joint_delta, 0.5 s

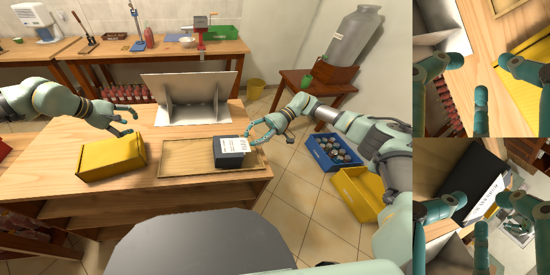R joints 74 48 -87 63 -68 104 45, 507 -231 946, -27 82 -50, -15 48 87, 37, tips 0 -27 147, 23 13 147, -23 13 147. L joints 103 60 -107 107 -102 52 -144, 571 241 1021, 46 -42 -79, -89 -13 -44, 44, tips 0 30 147, 26 -15 147, -26 -15 147. Torso joints 379. Base. Camera 106 -8 1414, 68 -6 -73, -9 -100 0

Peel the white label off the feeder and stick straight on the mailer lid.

R488504514555512445556501i500500500m500500500 L500500500500500500500501t500501500i500500500m500500500 B500500500
